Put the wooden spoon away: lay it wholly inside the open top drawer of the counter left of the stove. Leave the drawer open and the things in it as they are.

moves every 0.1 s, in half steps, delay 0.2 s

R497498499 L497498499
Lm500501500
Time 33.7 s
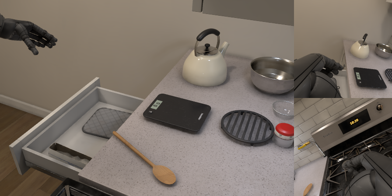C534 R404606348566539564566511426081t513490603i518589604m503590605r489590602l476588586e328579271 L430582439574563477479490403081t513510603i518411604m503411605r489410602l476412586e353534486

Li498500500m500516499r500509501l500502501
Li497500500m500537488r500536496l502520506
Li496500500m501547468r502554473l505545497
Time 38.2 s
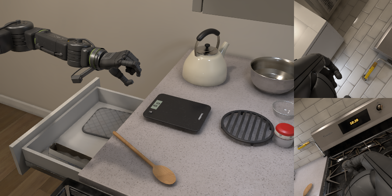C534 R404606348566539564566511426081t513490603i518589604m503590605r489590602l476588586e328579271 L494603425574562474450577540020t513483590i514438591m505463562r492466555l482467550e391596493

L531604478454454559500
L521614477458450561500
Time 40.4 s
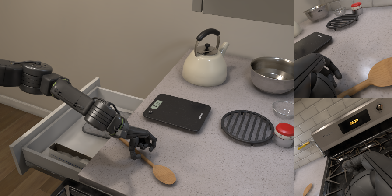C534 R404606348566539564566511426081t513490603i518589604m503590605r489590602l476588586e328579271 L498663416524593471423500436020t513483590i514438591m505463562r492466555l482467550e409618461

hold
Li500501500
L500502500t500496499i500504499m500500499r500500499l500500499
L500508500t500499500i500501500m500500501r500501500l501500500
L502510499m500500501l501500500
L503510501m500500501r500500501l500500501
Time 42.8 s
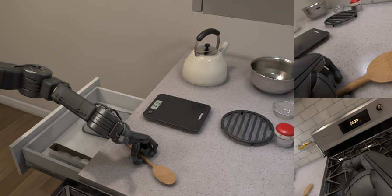C534 R404606348566539564566511426081t513490603i518589604m503590605r489590602l476588586e328579271 L499668416524593471423500436017t514481591i514440591m505463563r492466556l482467550e409620458

Li500505500
Lt500498500i500505500
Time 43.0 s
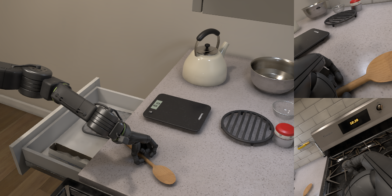C534 R404606348566539564566511426081t513490603i518589604m503590605r489590602l476588586e328579271 L499668416524593471423500436012t514478591i515444591m505463563r492466556l482467550e409620458

Lt499503500i500505500
Li500505500
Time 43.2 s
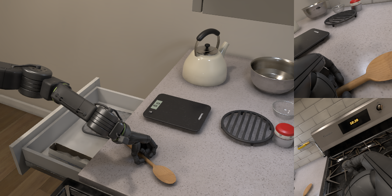C534 R404606348566539564566511426081t513490603i518589604m503590605r489590602l476588586e328579271 L499668416524593471423500436010t515477591i515446591m505463563r492466556l482467550e409620458

Li501505500
Li501505500
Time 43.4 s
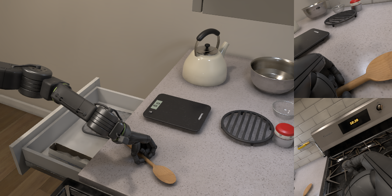C534 R404606348566539564566511426081t513490603i518589604m503590605r489590602l476588586e328579271 L499668416524593471423500436010t514479591i515450592m505463563r492466556l482467550e409620458

Lt500501500i501505500
Li500505500
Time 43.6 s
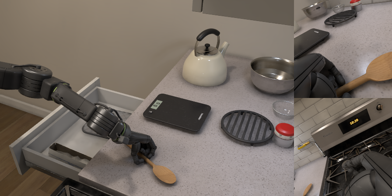C534 R404606348566539564566511426081t513490603i518589604m503590605r489590602l476588586e328579271 L499668416524593471423500436009t514480590i516453592m505463563r492466556l482467550e409620458

Lt500498499i500501499m500500499l500500499
Lt501494499i501503498m500500498r500500498l500500498
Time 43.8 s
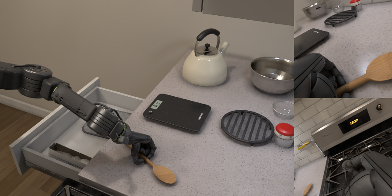C534 R404606348566539564566511426081t513490603i518589604m503590605r489590602l476588586e328579271 L499668416524593471423500436008t514480590i516456592m505463563r492466556l482467550e409620458

Lt501491498i501505496m500500497l501500498
Lt500495499i500503498r500500497l501500498
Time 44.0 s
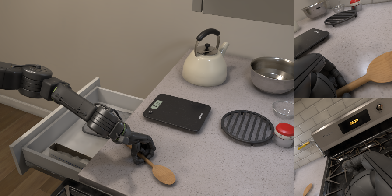C534 R404606348566539564566511426081t513490603i518589604m503590605r489590602l476588586e328579271 L499669416524593471423500436007t514479590i516456591m505463562r492466556l482467550e409620458

Lt500496499i500504498m500500497l501500498
L498490501i501505498r500500498
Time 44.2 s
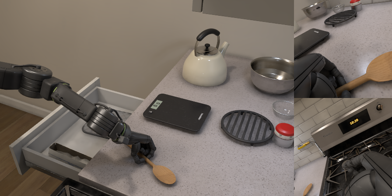C534 R404606348566539564566511426081t513490603i518589604m503590605r489590602l476588586e328579271 L499669416524593471423500436003t515475590i516456591m505463560r492466554l482467548e409620458

L497480502m500500497r500500498l500500498
L492460503r500500498l500500498
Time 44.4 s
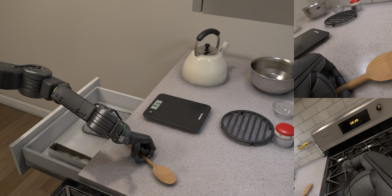C534 R404606348566539564566511426081t513490603i518589604m503590605r489590602l476588586e328579271 L499668416524593471423500436003t514475590i516456592m505463559r492466552l483467547e409620458

L487442506i501507496m500500497r500500498
L481438507r500500498l500500498
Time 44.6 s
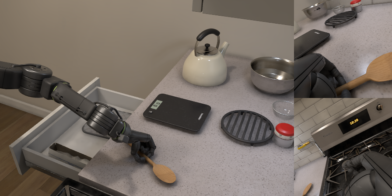C534 R404606348566539564566511426081t513490603i518589604m503590605r489590602l476588586e328579271 L499667416524593471423500436002t514474591i516456592m505463557r492466552l482467546e409620459

L477446509t500497498m500500498r500500498
L483466506t500496497i502508495m500500498r500499498l500499498
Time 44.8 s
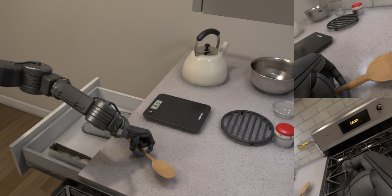C534 R404606348566539564566511426081t513490603i518589604m503590605r489590602l476588586e328579271 L498660417524593471423500436002t514474591i516456592m506463555r492466550l482467545e408617462

hold
L496494500t500496498m500499498
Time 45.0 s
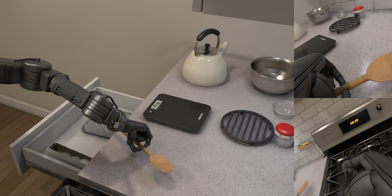C534 R404606348566539564566511426081t513490603i518589604m503590605r489590602l476588586e328579271 L496656417524593471423500436002t514474590i516456592m506463554r492466549l482467544e408616464

Li501507496r499499499l500499499
hold
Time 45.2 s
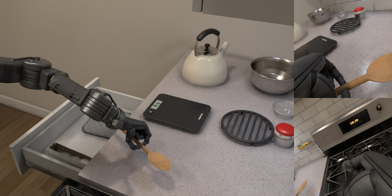C534 R404606348566539564566511426081t513490603i518589604m503590605r489590602l476588586e328579271 L496656417524593471423500436002t514474590i516456592m506463554r492466548l482466543e408616464

L495498503
L479496515
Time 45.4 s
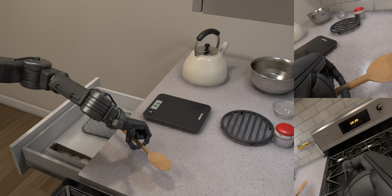C534 R404606348566539564566511426081t513490603i518589604m503590605r489590602l476588586e328579271 L496656417524593471423500436003t514474590i516456592m506462553r492465548l482466543e408616464

L457494533501500502500
L429492556504502502500
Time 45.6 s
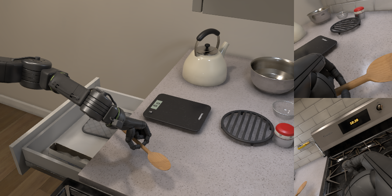C534 R404606348566539564566511426081t513490603i518589604m503590605r489590602l476588586e328579271 L495656418524593471423500436003t514474590i516456592m506462552r491465547l482465543e408616464

L410488572504506502500e449462600
L398488582505506504500
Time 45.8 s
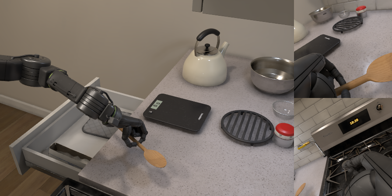C534 R404606348566539564566511426081t513490603i518589604m503590605r489590602l476588586e328579271 L490656423524593472423500436003t514474590i516456592m506462552r491465547l482465543e404615472

L395490586503506505500
L395494586504506507500i501508495r500499499
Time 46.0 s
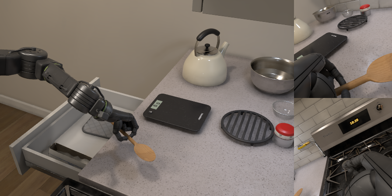C534 R404606349566539564566511426081t513490603i518589604m503590605r489590602l476588586e328579271 L481655430523593473422501437003t514474590i516456592m506462552r491465547l482465543e399610482

L395494586506508506500
L395496586506508506500
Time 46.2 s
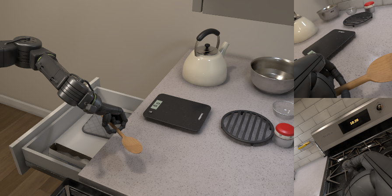C534 R404606349566539564566511426081t513490603i518589604m503590605r489590602l476588586e328579271 L474654436522594473421501438003t514474590i516456592m506462552r491465547l482465543e396608486

L395500586506506506500
L398512586507504507500
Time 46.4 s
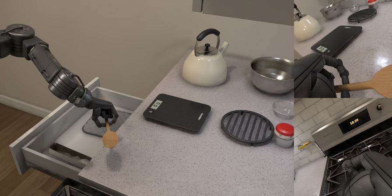C534 R404606349566539564566511426081t513490603i518589604m503590605r489590602l476588586e328579271 L465654443520595475420501440001t513474590i521457592m506462552r491464547l482465542e389600494

L401524587508504509500
L414546586511502510500t503497498
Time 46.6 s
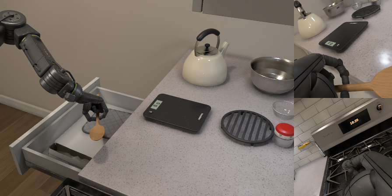C534 R404606349566539564566511426081t513490603i518589604m503590605r489590602l476588586e328579271 L456654451519595476419501441001t512474590i521457592m506462552r491464547l482465542e382591500

L430566581512500512500
L460590565513496513500
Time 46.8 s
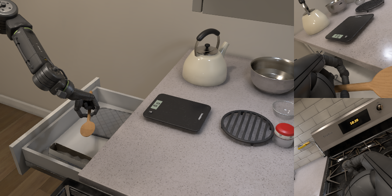C534 R404606348566539564566511426081t513490603i518589604m503590605r489590602l476588586e328579271 L446658461516597479418501442001t513474590i521457592m506462552r491464547l482465542e374578503

L492604547514492510500
L526608519510488508500t504496498
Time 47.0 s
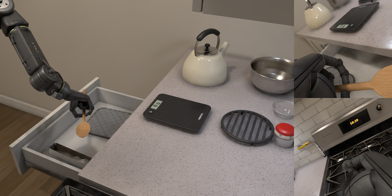C534 R404606348566539564566511426081t513490603i518589604m503590605r489590602l476588586e328579271 L442666467513598483419500442002t513474590i521457592m506462552r491464547l482465542e373578503

L550600497504482502500
L556590480497478495500
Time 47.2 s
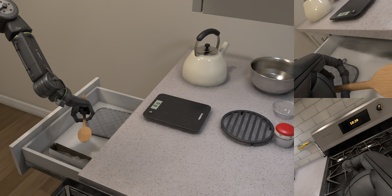C534 R404606348566539564566511426081t513490603i518589604m503590605r489590602l476588586e328579271 L442673470511598486420500440002t513474590i521457592m506462552r491464547l482465542e375581503

L550580471491474489500
L534572467485472483500
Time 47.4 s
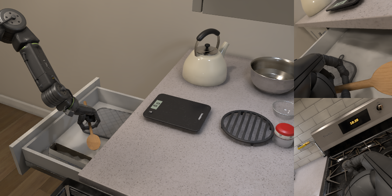C534 R404606349566539564566511426081t513490603i518589604m503590605r489590602l476588586e328579271 L447683470510599487423499436002t515474591i521457592m506462552r491464547l482465542e379590501

L517564471483472480500
L505556478484476477500
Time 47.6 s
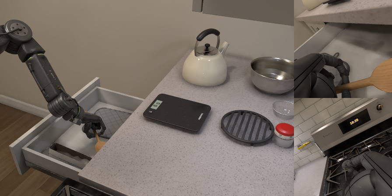C534 R404606348566539564566511426081t513490603i518589604m503590605r489590602l476588586e328579271 L452692466516597484430499428002t515474591i521457592m506462552r491464547l482465542e384602497

L498548485486480481500
L495536491490488487500
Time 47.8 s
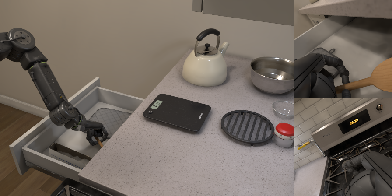C534 R404606348566539564566511426081t513490603i518589604m503590605r489590602l476588586e328579271 L453696465522596481435500424002t515474591i521457592m506462552r491464547l482465542e385605496

L495526496496494493500
L496518498
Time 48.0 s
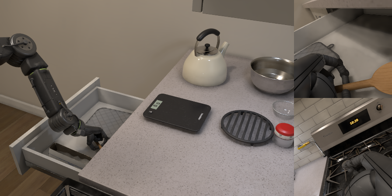C534 R404606348566539564566511426081t513490603i518589604m503590605r489590602l476588586e328579271 L453701463529593478440500420002t515474591i521457592m506462552r491464547l482465542e385611494

L498512497t503495497i496508494
L499506498
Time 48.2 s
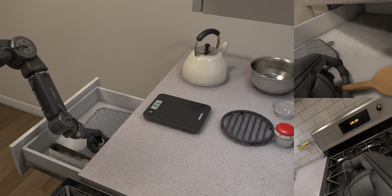C534 R404606348566539564566511426081t513490603i518589604m503590605r489590602l476588586e328579271 L453703463530593478440500420003t514475592i521457592m506462552r491464547l482465542e386613493

hold
Lt504495496i499507495
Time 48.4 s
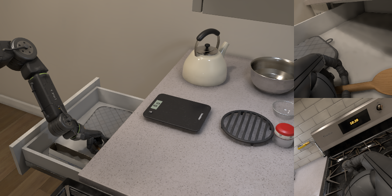C534 R404606348566539564566511426081t513490603i518589604m503590605r489590602l476588586e328579271 L453703463530593478440500420003t514475592i518457592m506462552r491464547l482465542e386613493

hold
hold
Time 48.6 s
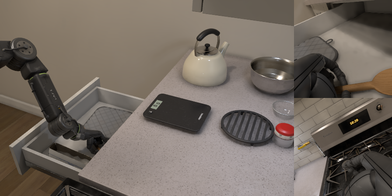C534 R404606348566539564566511426081t513490603i518589604m503590605r489590602l476588586e328579271 L453703463530593478440500420003t514475592i517457592m506462552r491464547l482465542e386613493

hold
hold
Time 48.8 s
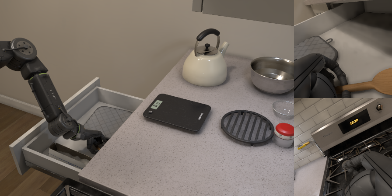C534 R404606348566539564566511426081t513490603i518589604m503590605r489590602l476588586e328579271 L453703463530593478440501420003t514475591i518457592m506462552r491464547l482465542e386613493

L498498501500500500500
hold
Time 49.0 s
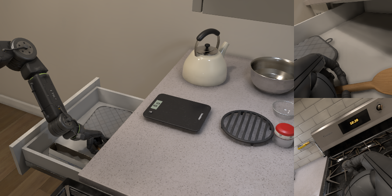C534 R404606348566539564566511426081t513490603i518589604m503590605r489590602l476588586e328579271 L453703463530593478440501420003t514475591i518457592m506462552r491464547l482465542e386613493

hold
hold
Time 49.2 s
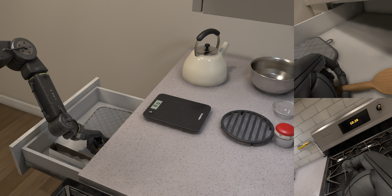C534 R404606348566539564566511426081t513490603i518589604m503590605r489590602l476588586e328579271 L453703463530593479440501420003t514475591i518457592m506462552r491464547l482465542e386613493

hold
hold
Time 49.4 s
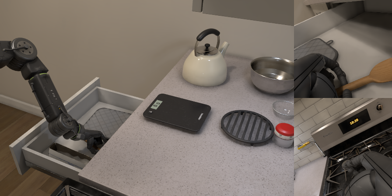C534 R404606349566539564566511426081t513490603i518589604m503590605r489590602l476588586e328579271 L453703463529593478440500420003t517475591i518456592m506462552r491464547l482465542e386613493

Lt501496498i499507496
L499498498t500499499i499503498
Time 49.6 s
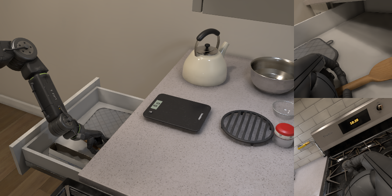C534 R404606348566539564566511426081t513490603i518589604m503590605r489590602l476588586e328579271 L453703463530593478440500420003t517475591i518456592m506462552r491464547l482465542e386613493

Lt500501500i501500500
Li501499500
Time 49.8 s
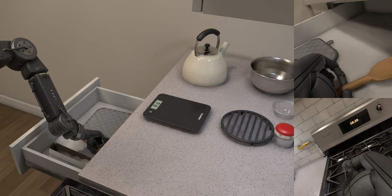C534 R404606348566539564566511426081t513490603i518589604m503590605r489590602l476588586e328579271 L453703463530593478440500420003t517475591i517456592m506462552r491464547l482465542e386613493

Lt500502500i501498500
Lt499503500i500497500
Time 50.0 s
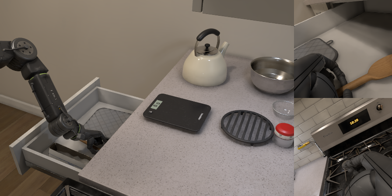C534 R404606348566539564566511426081t513490603i518589604m503590605r489590602l476588586e328579271 L454703463530593478440500420004t517476591i518456592m506462552r491464547l482465542e386613493

Lt499505500i500492500m500501502r500500501l500500501
Lt498509501i499486500m500500505r500502505l500501502
